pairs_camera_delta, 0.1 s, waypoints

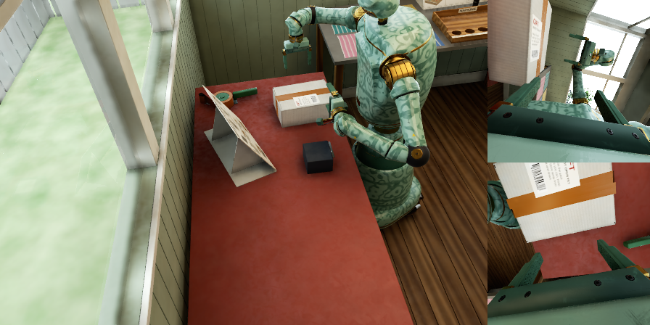R 262 -479 2095, 13 77 62, -98 18 -2, 105. L 370 -288 1867, -17 -68 71, -12 -71 -70, 103. Base. Camera 1353, -11 -71 -70

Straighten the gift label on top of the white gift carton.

R: position x=-7 y=-44 z=+35 rotation rx=+0.8 ry=+0.0 rz=-0.2 grip=+5 | L: position x=-8 y=+10 z=-15 rotation rx=+0.5 ry=-0.3 rz=+0.5 grip=+7 | base forward=+0 left=+0 turn_left=+0.0
